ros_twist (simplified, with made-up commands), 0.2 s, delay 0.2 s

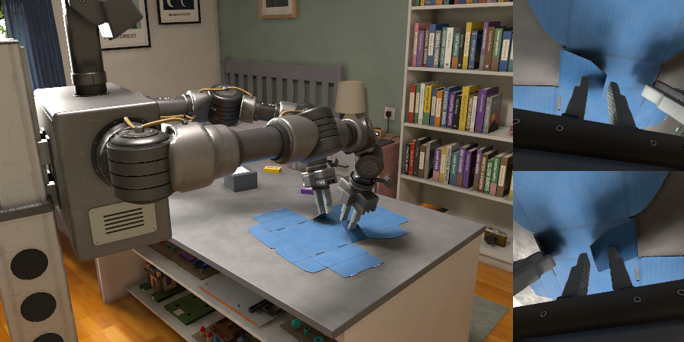R 683 -41 659, -1 34 -94, 3 -94 -34, 26. L 680 61 659, 1 -34 -94, 3 -94 34, 26. Base. Camera -112 -973 1209, 45 83 -31, 87 -49 -3

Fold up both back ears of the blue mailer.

right_twist: {linear: {x: 0.002, y: 0.006, z: -0.016}, angular: {x: 0.07, y: 0.00, z: 0.01}}
right_gripper: {position: 0.026}
left_twist: {linear: {x: 0.001, y: -0.003, z: -0.018}, angular: {x: -0.07, y: 0.00, z: 0.00}}
left_gripper: {position: 0.026}
cmd_vel: {linear: {x: 0.000, y: 0.000}, angular: {z: 0.00}}
